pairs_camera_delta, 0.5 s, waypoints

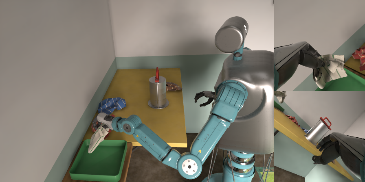R 416 80 1521, -57 59 57, -76 -65 -9, 29, tips 15 25 124, 21 69 125, 4 69 125. L -184 176 1102, -45 56 69, 77 64 -2, 0, tips 15 -36 126, 21 -50 126, 4 -52 127. Base. Camera 865, -8 -87 -48

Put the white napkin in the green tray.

R: position x=+0 y=+0 z=+0 rotation rx=+0.1 ry=-0.1 rz=+0.1 grip=+1 thumb thumb_x=+0 thumb_y=+0 thumb_z=+0 index index_x=+0 index_y=+0 index_z=+0 middle middle_x=+0 middle_y=+0 middle_z=+0 | L: position x=-55 y=+27 z=-8 rotation rx=+0.8 ry=-0.8 rz=+1.1 grip=-1 thumb thumb_x=+1 thumb_y=-14 thumb_z=-4 index index_x=-1 index_y=+7 index_z=-2 middle middle_x=+0 middle_y=+5 middle_z=-2 | base forward=+0 left=+0 turn_left=+0.0
